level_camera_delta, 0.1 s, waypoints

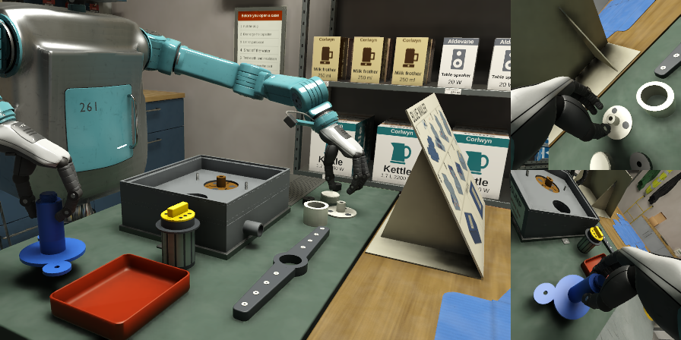R -307 238 614, 0 100 0, 100 0 -5, 29, tips 15 26 124, 24 70 125, 6 69 125. L 204 285 930, -1 100 1, -84 -1 54, 29, tips 15 -25 125, 24 -68 125, 7 -69 125. Base. Camera 348, 1 26 96, 100 -3 0

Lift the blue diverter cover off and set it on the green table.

R493528494500505500486t501517496i499491498m500493498 L499508494499493499501t500500500i499500499m500499499 B500500500
